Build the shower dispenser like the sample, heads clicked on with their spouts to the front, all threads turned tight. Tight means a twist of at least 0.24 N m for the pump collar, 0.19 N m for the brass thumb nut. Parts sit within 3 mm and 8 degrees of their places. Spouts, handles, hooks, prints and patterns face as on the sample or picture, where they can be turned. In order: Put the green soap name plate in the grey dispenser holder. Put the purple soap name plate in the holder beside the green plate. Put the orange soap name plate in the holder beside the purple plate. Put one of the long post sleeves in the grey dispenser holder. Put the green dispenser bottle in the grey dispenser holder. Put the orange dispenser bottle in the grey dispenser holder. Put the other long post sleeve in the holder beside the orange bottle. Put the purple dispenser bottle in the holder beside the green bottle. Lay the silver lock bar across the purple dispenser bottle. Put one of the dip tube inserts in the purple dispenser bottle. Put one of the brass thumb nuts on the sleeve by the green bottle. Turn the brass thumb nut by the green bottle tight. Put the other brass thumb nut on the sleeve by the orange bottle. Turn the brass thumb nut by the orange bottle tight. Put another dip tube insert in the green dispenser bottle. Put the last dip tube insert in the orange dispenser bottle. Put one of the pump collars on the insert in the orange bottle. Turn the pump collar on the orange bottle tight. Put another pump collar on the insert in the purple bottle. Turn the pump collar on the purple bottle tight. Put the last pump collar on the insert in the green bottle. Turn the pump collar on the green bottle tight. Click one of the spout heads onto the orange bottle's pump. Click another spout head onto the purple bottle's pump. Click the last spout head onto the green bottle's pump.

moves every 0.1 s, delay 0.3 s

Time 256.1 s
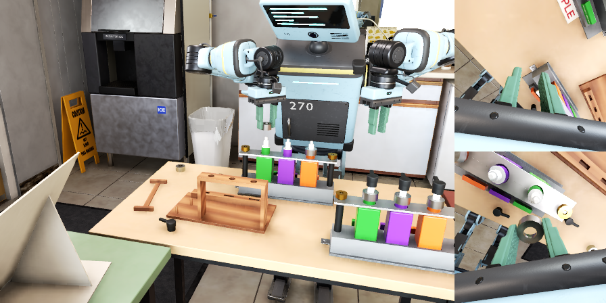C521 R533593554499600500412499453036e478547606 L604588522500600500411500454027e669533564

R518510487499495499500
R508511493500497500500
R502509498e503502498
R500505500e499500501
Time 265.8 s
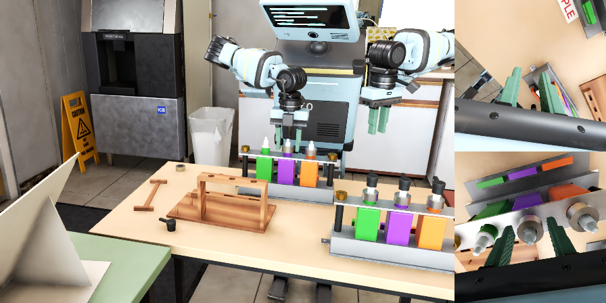C521 R545608544499600499600501492049e493542599 L604588522500600500411500454027e669533564

R500500500500445500500e498510497
R500500500500445501500
R500500500500445501500e499505499
R500501500501445500500
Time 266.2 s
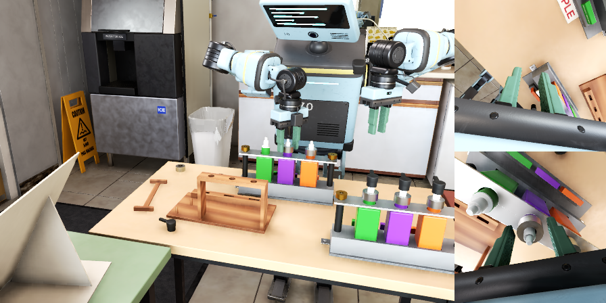C521 R545608544500600499574501568049e491546598 L604588522500600500411500454027e669533564

R500500500500445500500e499507498
R500500500500445500500
R500500500500445500500e499505499
R500500500500445500500
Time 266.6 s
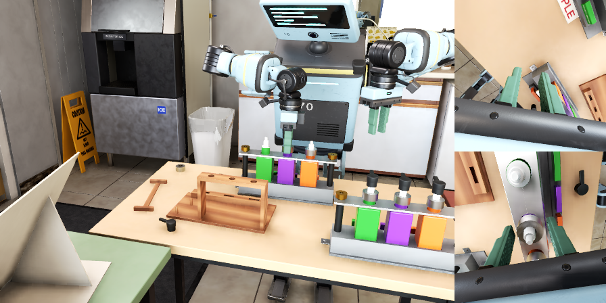C521 R545609544499600500500500600049e490549598 L604588522500600500411500454027e669533564

R500500500500445500500
R500501500500445500500e499506499
R500500499500445500500
R500500500500445500500
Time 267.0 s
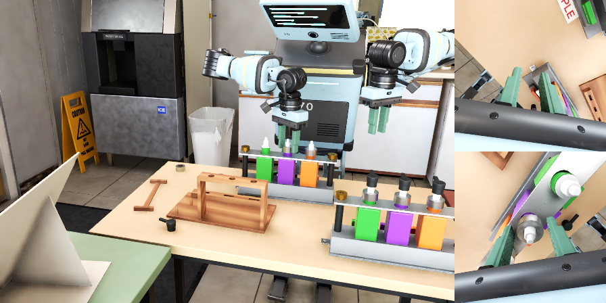C521 R545608544499600500427500569049e490552597 L604588522500600500411500454027e669533564

R500500500500445500500e499505500
R500500500500445500500
R500500500500449500500e499502500
R500500500500468500500
